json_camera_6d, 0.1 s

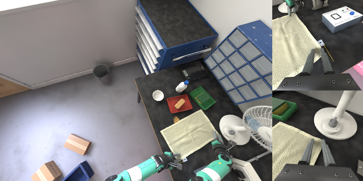R 584 319 723, 52 -25 82, 72 65 -25, 27. L 285 449 672, 74 27 61, -5 93 -36, 21. Base. Head 0 69. Camera 1556, 0 -36 -93
{"right": {"position": [0.584, 0.319, 0.723], "rotation": [0.465, -0.719, -0.516, 0.719, 0.647, -0.254], "gripper": 0.027}, "left": {"position": [0.285, 0.449, 0.672], "rotation": [0.668, -0.239, -0.704, -0.046, 0.932, -0.360], "gripper": 0.021}, "base": [0.000, 0.000, 0.000], "head": [-0.001, 1.200]}

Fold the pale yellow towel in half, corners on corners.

{"right": {"position": [0.583, 0.319, 0.725], "rotation": [0.464, -0.720, -0.516, 0.720, 0.646, -0.253], "gripper": 0.024}, "left": {"position": [0.284, 0.450, 0.673], "rotation": [0.668, -0.234, -0.707, -0.055, 0.931, -0.360], "gripper": 0.011}, "base": [0.000, 0.000, 0.000], "head": [-0.001, 1.200]}
